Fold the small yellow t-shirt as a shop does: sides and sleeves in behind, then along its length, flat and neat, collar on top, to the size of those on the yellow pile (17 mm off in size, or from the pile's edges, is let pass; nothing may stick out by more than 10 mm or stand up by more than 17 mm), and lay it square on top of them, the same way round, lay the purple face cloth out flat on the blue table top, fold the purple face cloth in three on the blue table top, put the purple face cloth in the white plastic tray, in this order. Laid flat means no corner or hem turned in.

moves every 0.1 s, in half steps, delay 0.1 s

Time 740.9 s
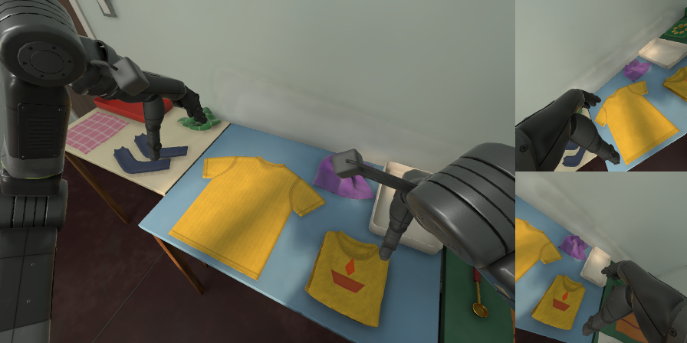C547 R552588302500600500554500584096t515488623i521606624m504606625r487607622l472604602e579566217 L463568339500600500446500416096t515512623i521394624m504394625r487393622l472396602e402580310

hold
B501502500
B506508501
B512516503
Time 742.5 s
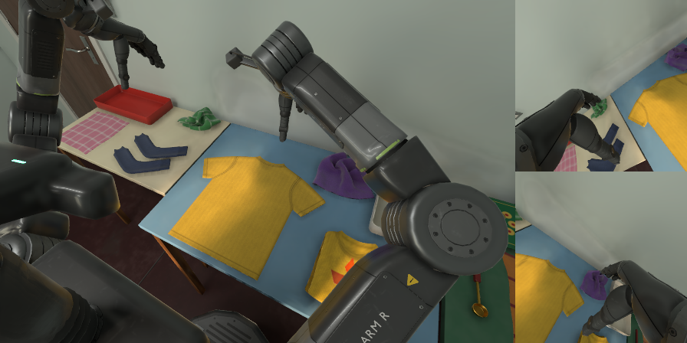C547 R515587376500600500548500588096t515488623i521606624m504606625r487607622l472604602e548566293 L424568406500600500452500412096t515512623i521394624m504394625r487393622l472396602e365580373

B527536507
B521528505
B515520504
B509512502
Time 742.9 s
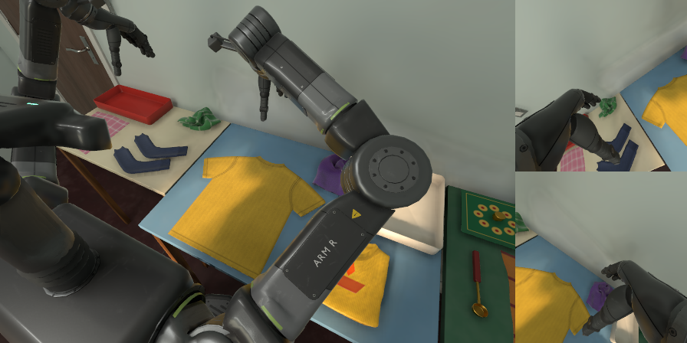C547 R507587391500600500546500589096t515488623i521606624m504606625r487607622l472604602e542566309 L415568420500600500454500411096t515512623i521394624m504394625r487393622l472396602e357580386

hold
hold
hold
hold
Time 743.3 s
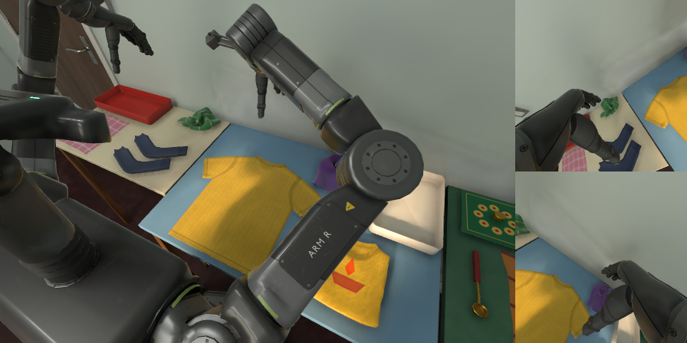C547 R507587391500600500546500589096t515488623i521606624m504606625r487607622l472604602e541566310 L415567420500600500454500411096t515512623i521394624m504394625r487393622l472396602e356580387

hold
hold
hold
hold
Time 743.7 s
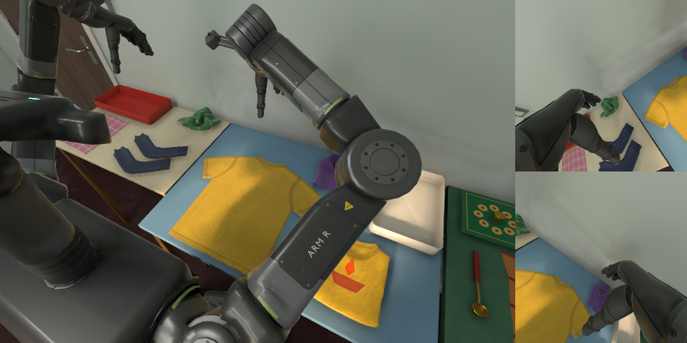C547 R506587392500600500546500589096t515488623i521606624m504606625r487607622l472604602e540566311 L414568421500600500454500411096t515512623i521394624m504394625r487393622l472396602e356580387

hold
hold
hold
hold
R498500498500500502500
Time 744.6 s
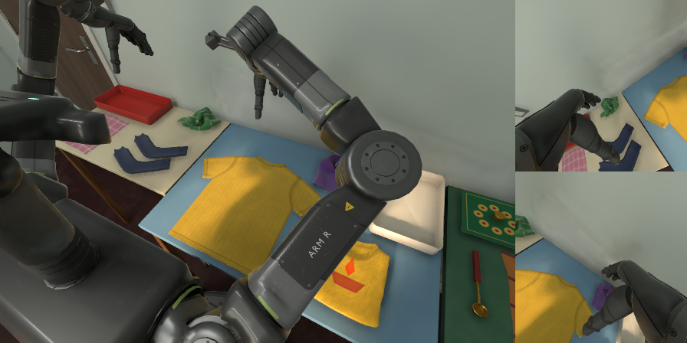C547 R503589392493600499545504589096t515488623i521606624m504606625r487607622l472604602e541567310 L414568421500600500454500411096t515512623i521394624m504394625r487393622l472396602e356580387

R464520498499496528500e506506497
R456522497496496532500e506508497
R450522494496498538500e508512497
R443522491495498546500e511512495
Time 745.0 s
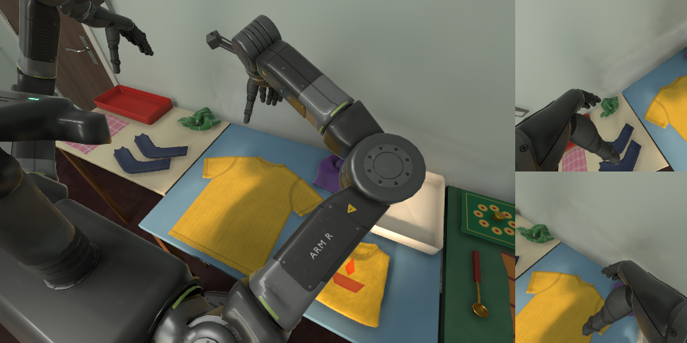C547 R494594392472596496540515590096t515488623i521606624m504606625r487607622l472604602e542568310 L414568421500600500454500411096t515512623i521394624m504394625r487393622l472396602e356580387

R439516491494500552500e513514493
R433510488491502557500e513512491
R431498486491504563500e515518492
R434482482490506569500e520520486
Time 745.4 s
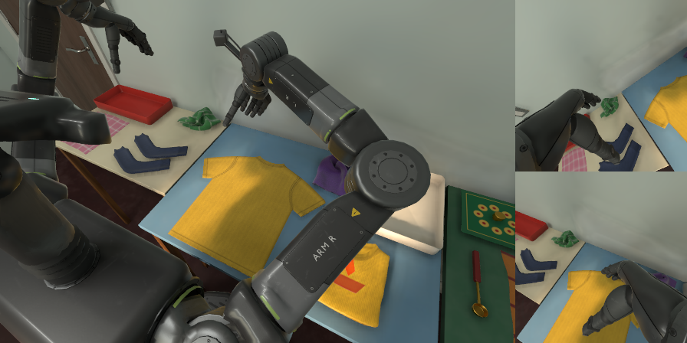C547 R479596390438578492532534588096t515488623i521606624m504606625r487607622l472604602e545571308 L414568421500600500454500411096t515512623i521394624m504394625r487393622l472396602e356580387

R438464479487508577500e522526486
R444442477487508581500e524526481
R456424477486510587500e527532479
R474404479483514591500e530532471
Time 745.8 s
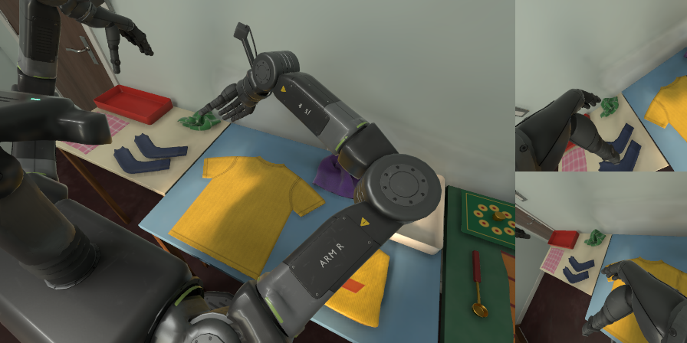C547 R466584386406533491512555583096t515488623i521606624m504606625r487607622l472604602e549576305 L414567421500600500454500411096t515512623i521394624m504394625r487393622l472396602e356580387

R494394481481516594500e528536469
R518386486479518596500e530540469
R543386491474520598500e530540463
R569392498468522599500e528542463
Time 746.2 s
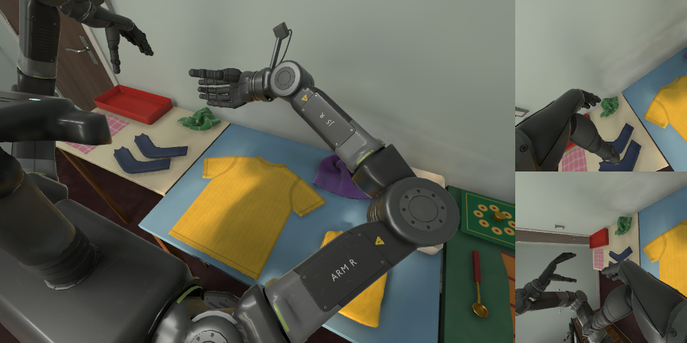C547 R468560385405469504481565573096t515488623i521606624m504606625r487607622l472604602e555583298 L414568421500600500454500411096t515512623i521394624m504394625r487393622l472396602e356580387

R592404505464524599500e527542461
R610426509460526598500e525542459
R623446512456526598500e523538454
R631474515453524593500e522536452
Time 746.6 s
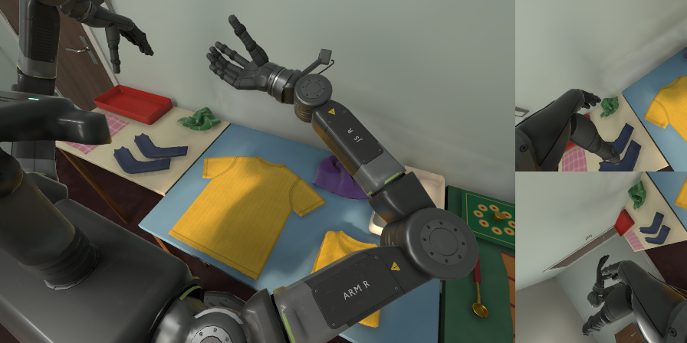C547 R490543388447422533450561562096t515488623i521606624m504606625r487607622l472604602e560590290 L414567421500600500454500411096t515512623i521394624m504394625r487393622l472396602e356580387

R635502516449524591500
R631530513445524588500
R624554508442522586500
R611576499440520582500e512526449
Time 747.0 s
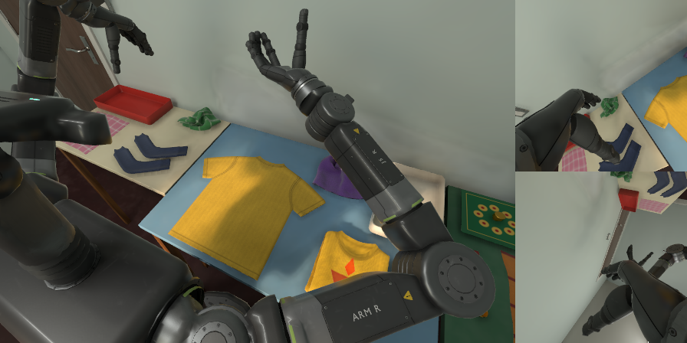C547 R519548393504427568426544552096t515488623i521606624m504606625r487607622l472604602e564596280 L415568421500600500454500411096t515512623i521394624m504394625r487393622l472396602e356580387

R594592489439518575500e510526451
R577606479437516571500e508524453
R560612469436514569500e505516454
R545614457436512565500e503512454
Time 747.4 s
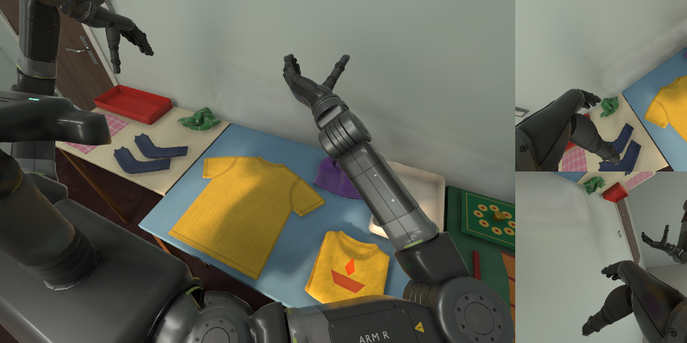C547 R537571390540474588415524546096t515488623i521606624m504606625r487607622l472604602e566601270 L415568420500600500454500411096t515512623i521394624m504394625r487393622l472396602e356580387

R532614447436512561500e504512452
R525616441434514561500e501508460
R520612436435514559500e500506466
R514608431433516559500
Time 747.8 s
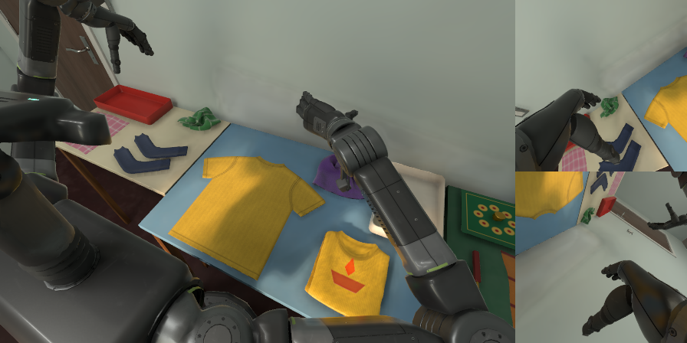C547 R543596379547532582412508547096t515488623i521606624m504606625r487607622l472604602e566603261 L415567420500600500454500411096t515512623i521394624m504394625r487393622l472396602e356580387

R509600425433518559500
R503584422435520557500
R499572421437520553500
R495560423440518547500
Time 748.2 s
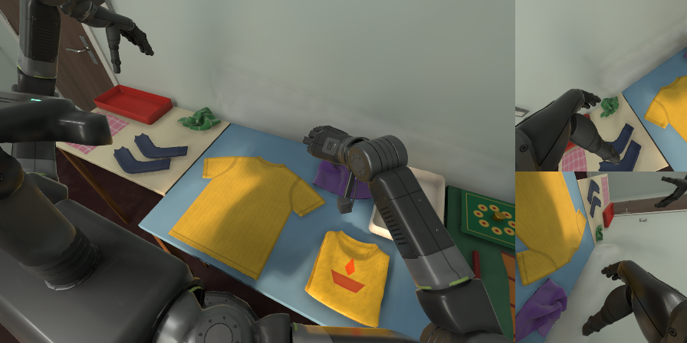C547 R544617363533579551418498557096t515488623i521606624m504606625r487607622l472604602e566603256 L415567420500600500454500411096t515512623i521394624m504394625r487393622l472396602e356580387

R490546426447516542500
R490532432453512537500
R489522440458510531500
R490514448465508526500
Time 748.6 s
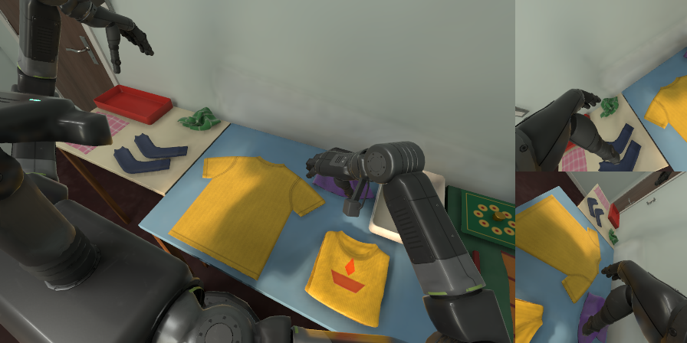C547 R541625348512597518424497565096t515488623i521606624m504606625r487607622l472604602e566603254 L415567420500600500454500411096t515512623i521394624m504394625r487393622l472396602e356580387

R489508456471508521500
R492504465478506516500
R493500475485504510500
R496498485491502507500
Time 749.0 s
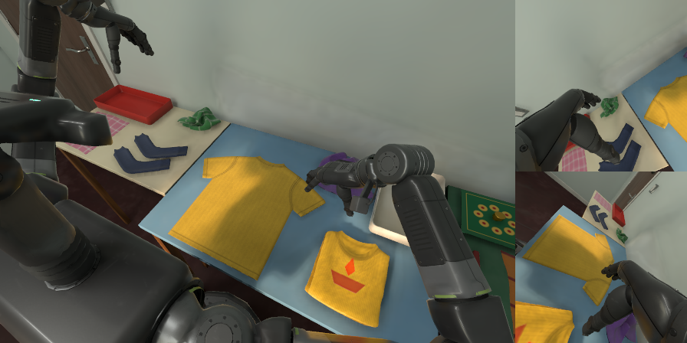C547 R539627340501600502427500568096t515488623i521606624m504606625r487607622l472604602e566603252 L415567420500600500454500411096t515512623i521394624m504394625r487393622l472396602e356580387

R497498494
hold
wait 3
R498496498
hold
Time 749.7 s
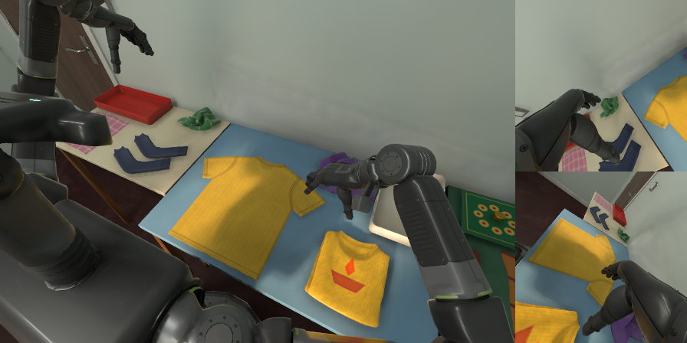C547 R539627339500600500427500569096t515488623i521606624m504606625r487607622l472604602e566603252 L415567420500600500454500411096t515512623i521394624m504394625r487393622l472396602e356580387

hold
hold
R499506510500496500500t500505501i500495501m500495500r500495500l500497502 L515524476500512500500t500495501i500505501m500505500r500505500l500503502e475506491
R501512524500494500500t500510501i500490501m500489500r500489500l500492504e503500527 L532550451500524500500t500490501i500510501m500511500r500511500l500508504e455508485
R502518530498494500500t500511501i500488501m500488500r500488500l500491504 L539566438500530500500t500489501i500512501m500512500r500512500l500509504e450510480
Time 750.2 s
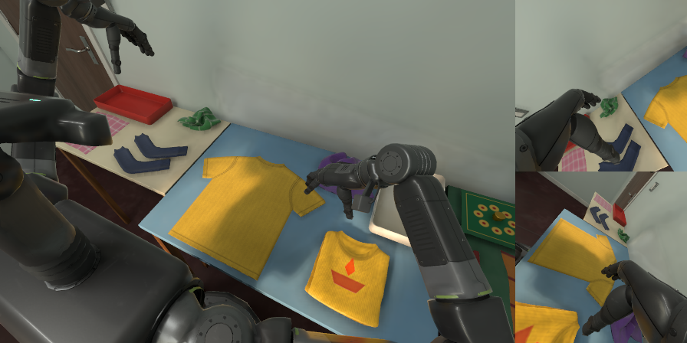C547 R539628340500600500426500567096t515491624i521602625m504603625r488604622l472603603e566603255 L417571418500600500449500414096t515509624i521398625m504397625r488396622l472397603e352581386

R502516530500494498500t500513500i500488500m500488500r500488500l501492504 L539566438500532500500t500487500i500512500m500512500r500512500l501508504e461516485
R501520528500494498500t500512500i500489500m500488500r500488500l501494503 L539566438498532500500t500488500i500511500m500512500r500512500l501506503
R503520529500494500500t500512500i500489500m500488500r500488500l500491502 L544564437498532500500t500488500i500511500m500512500r500512500l500509502
R505520529500494500500t500513500i500489500m500488500r500488500l500490502 L544562437498532498500t500487500i500511500m500512500r500512500l500510502
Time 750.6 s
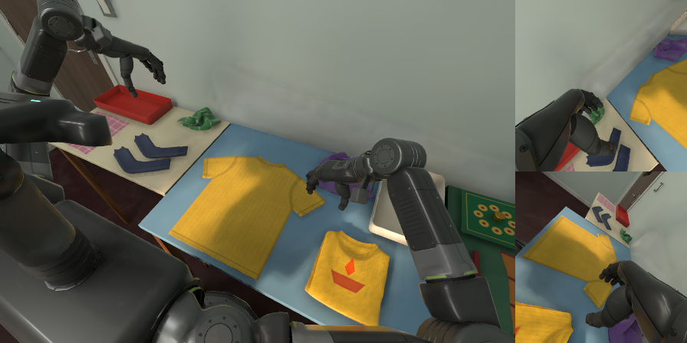C547 R540631347500600500423500564065t515507624i521586626m504587625r488587622l473593608e566605261 L425584406499600500432500427065t515493624i521414626m504413625r488413622l473407608e347585384

R503520527500494500500t500512500i500489500m500488500r500488500l500489500 L544562437500532498500t500488500i500511500m500512500r500512500l500511500
R501520526502492500500t500503500i500498500m500499500r500495500l500494499 L542562436500532500500t500497500i500502500m500501500r500505500l500506499
R501518524502492500500t501515498i500492499m500496499r500496500l499494498 L544560435500532500500t501485498i500508499m500504499r500505500l499506498
R503520525500494498500t500501500i500497500m500497500r500498500l499506499 L544560435498530500500t500499500i500503500m500503500r500502500l499494499
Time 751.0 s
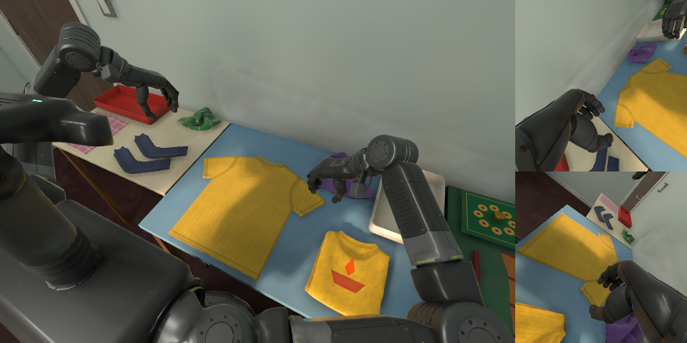C547 R540636353500600500420500560045t515518624i521577626m504577625r488576622l473578610e566607267 L434597393499600500418500443044t515482624i521423626m504423625r488424622l473422610e348590386

R503520525500494498500t500502500i500497500m500498500l500501500 L544558435498530500500t500498500i500503500m500502500l500499500
R501520524500494500500t501514497i500491498m500494499l500497500 L544558435498532498500t501486496i500509498m500506499l500503500
R503518523500494500500t500499500i500499500m500499500 L544556437500532498500t500501500i500501500m500501500
R504520521500494500500i500502500 L544556435500530498500i500498500
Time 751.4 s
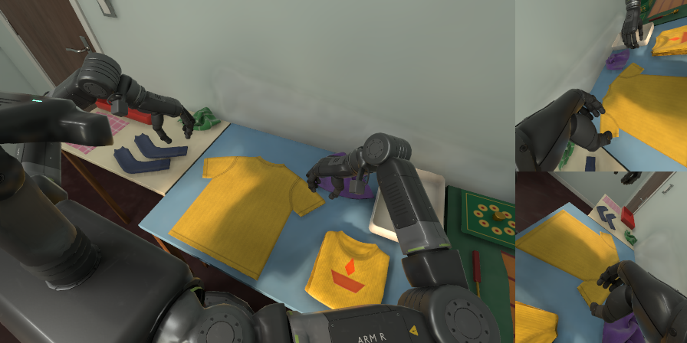C547 R541640358500600499418500557026t516529623i521568624m504572625r488574622l472577609e565609273 L444609381500600500407500463026t516471623i521432624m504428625r488426622l472423610e353595388

R502520520500494498500i500505501 L544554433500530500500i500495501
R502522520500494498500 L546554433500532500500
R502520520500494500500 L546552435500532500500
R502520518500494500500 L548552433500530498500
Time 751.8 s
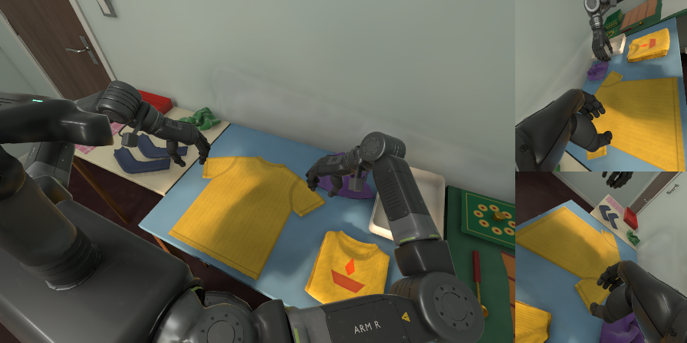C547 R542645362500600499415501553037t515521624i521573625m504573625r488574622l472575609e564611278 L453620368500600500401500484036t515479624i521427625m504427625r488426622l472425609e363600392

R502520518502494500500 L548550431498528500500
R502520518e494504517 L553548428498526500500
R504520519500498500500e494500519 L557544426500526498500
R504518517500496500500 L559542424500526498500
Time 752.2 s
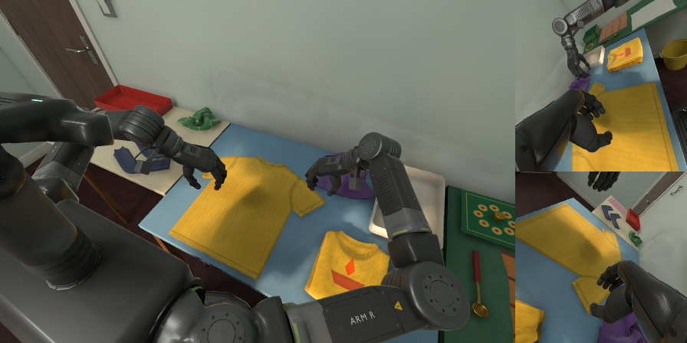C547 R543650366500600500414500551037t515521624i521573625m504573625r488574622l472575609e563612282 L464631354499600500400499503037t515479624i521427625m504427625r488426622l472425609e378606395

R502520516 L559542424500528500500
R502520516500496498500 L559542424500528500500
R502520516 L557544424500528498500
R500520516500496500500 L551546427500526498500
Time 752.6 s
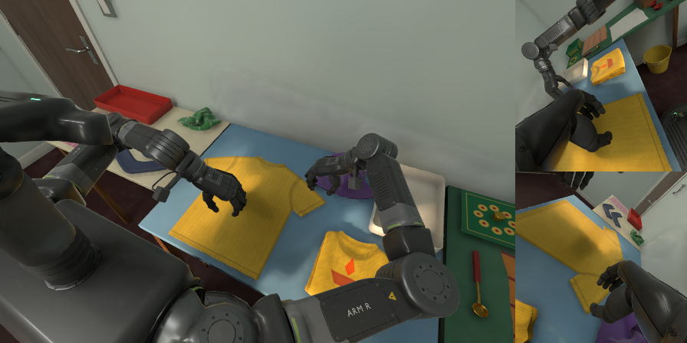C547 R544654370500600499412501548037t515521624i521573625m504573625r488574622l472575609e561613286 L476639339499600500403499522037t515479624i521427625m504427625r488426622l472425609e397611394

R500522514 L544546433500526498500
R500524514502496500500 L535550438498526498500
R499528512 L527556443498526498500
R499532510500498498500 L516564448500518498500
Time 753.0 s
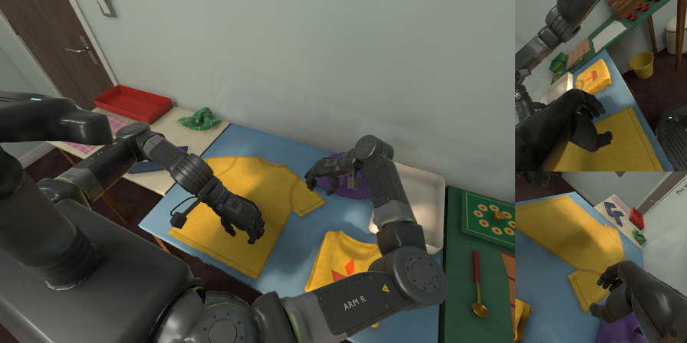C547 R545659373500600500411500546037t515521624i521573625m504573625r488574622l472575609e560616289 L485650326500600500408500540037t515479624i521427625m504427625r488426622l472425609e410619389

R497536510 L510570453500510500500
R497540508 L503580456
R495544505 L499582460
R498528504 L495556473500500498500
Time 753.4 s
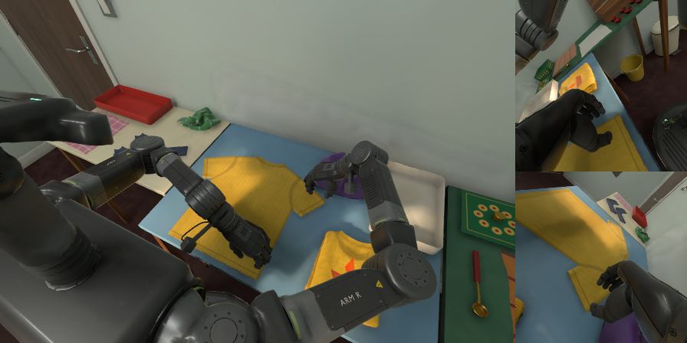C547 R545667375500600499411501546037t515521624i521573625m504573625r488574622l472575609e558619291 L488665316499600500411499546037t515479624i521427625m504427625r488426622l472425609e414629384

R498510502 L495522489
hold
hold
hold
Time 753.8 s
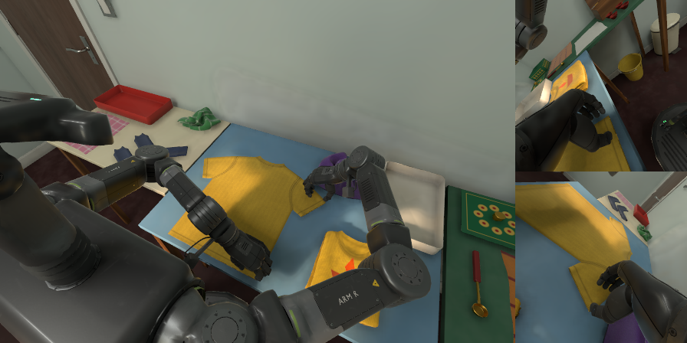C547 R544670375500600500411501546037t515521624i521573625m504573625r488574622l472575609e558620292 L487670314500600500411500546037t515479624i521427625m504427625r488426622l472425609e414631383

hold
hold
L496496500
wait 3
R498500500 L498502502
R498508502 L497508506
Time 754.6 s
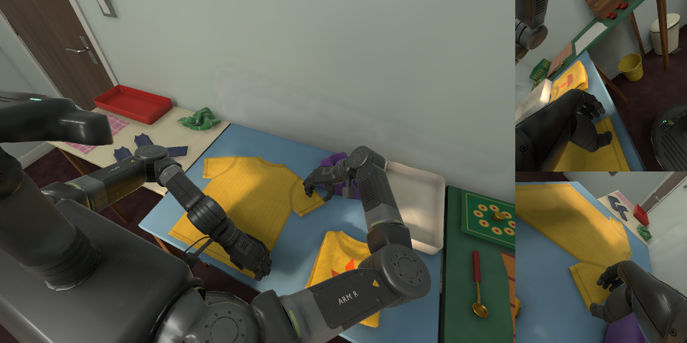C547 R544670375500600500411501546037t515521624i521573625m504573625r488574622l472575609e558620292 L487670314500600500411500546037t515479624i521427625m504427625r488426622l472425609e413631384

R497514506 L495512509
R497514506 L495514509
R496510504 L495514505
R496508500 L498510502
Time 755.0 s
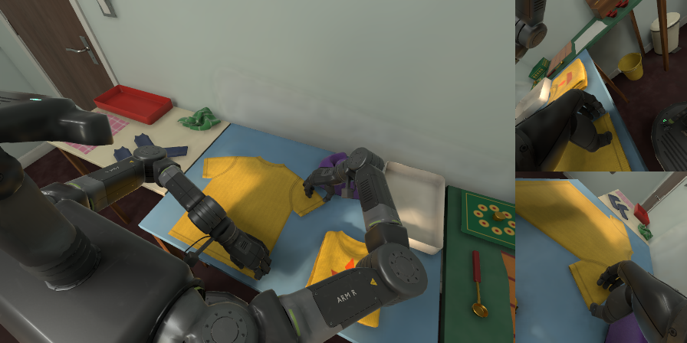C547 R545673376500600500411501546037t515521624i521573625m504573625r488574622l472575609e557621293 L487673316500600500411500546037t515479624i521427625m504427625r488426622l472425609e411633384

R498506498 L498506500
R498504498 L498504500
R498504500 L498504500
R496504500 L498504500
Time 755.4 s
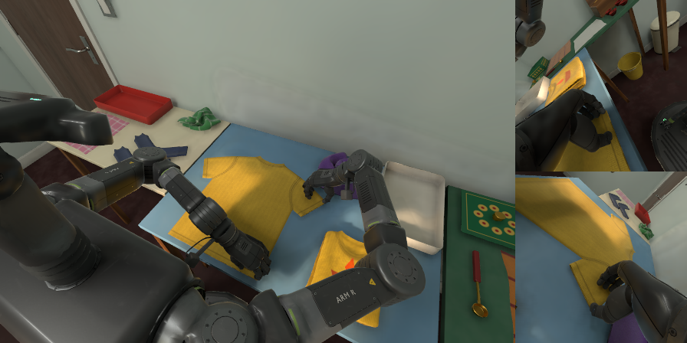C547 R545675376500600500411501546037t515521624i521573625m504573625r488574622l472575609e557622293 L487675316500600500411500546037t515479624i521427625m504427625r488426622l472425609e411633384

R498506500 L498506500
R498504500 L498506500
R498506500 L496506500
L496506500
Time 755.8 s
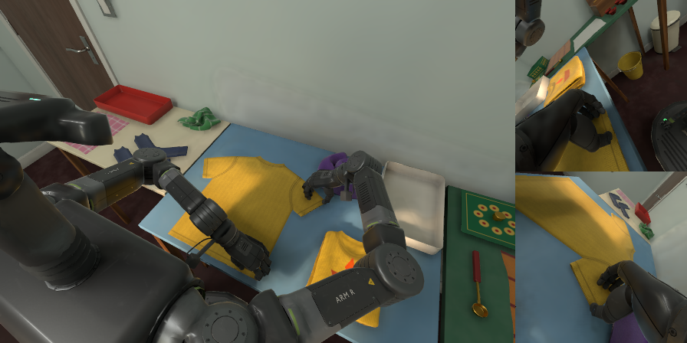C547 R544676376500600500411500546037t515521624i521572625m504573625r488574622l472575609e556623293 L487676316500600500411500546037t515479624i521427625m504427625r488426622l472425609e411634383

hold
L498506500
hold
Ri500501501
Rt499500501m500501501 Lt500501501
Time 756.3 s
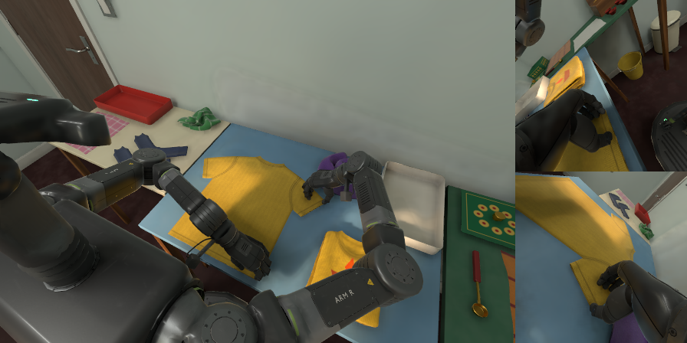C547 R544676376500600500411500546037t515521625i521572626m504573625r488574622l472575609e556623293 L487676316500600500411500546037t515479624i521428625m504427625r488426622l472425609e411634383

hold
Ri500502500
Li500499500
hold
Rt500505499i500498500m500497500r500497500l500498500 Lt500497500i500502500m500502500r500503500l500502500
R496506500t500507499i500495500m500495500r500495500l500496500 L494504501t500494500i500504500m500505500r500505500l500504500
R494506501m500495500r500495500l500496500 L492504503r500505500l500504500
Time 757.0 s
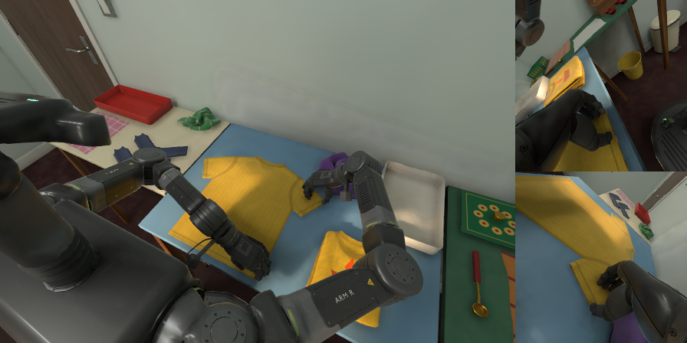C547 R544676376500600500411500546031t515524624i521571625m504570625r488571622l472573609e556623293 L487676316500600500411500546034t515478625i521429625m504429625r488429622l472427609e411634383

R494504501i500495500m500495500r500495500l500495500 L492504503t500494500i500504500m500505500r500505500l500505500
R494504501t500503500i500495500m500495500r500495500l500495500 L492504503t500494499i500504500m500505500r500505500l500505500
R494504501t500503500i500495500m500495500r500495500l500495500 L492504503t500495500i500504500m500505500r500505500l500506500
R494506501t500503500i500495500m500495500r500495500l501494500 L492504503t500495500i500504500m500505500r500505500l501506500
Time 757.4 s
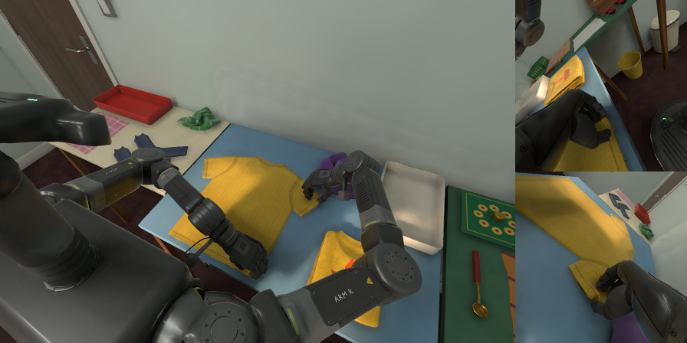C547 R543676377500600500411500546021t515529624i521564625m504564625r488565622l472567609e556623294 L485676317500600500411500546022t515472624i521434625m504435625r488435622l472433610e409634384

R494506501t500503500i500495500m500495500r500495500l501494500 L492504503t500496500i500504500m500505500r500505500l501506500
R492506501t500503500i500495500m500495500r500495500l500494500 L492504503t500495500i500504500m500505500r500505500l500506500
R492506501t500504500i500495500m500495500r500495500l500494500 L492504503t500495500i500504500m500505500r500505500l500506500
R494506501t500504500i500495500m500495500r500495500l500494500 L492504503t500496500i500504500m500505500r500505500l500506500
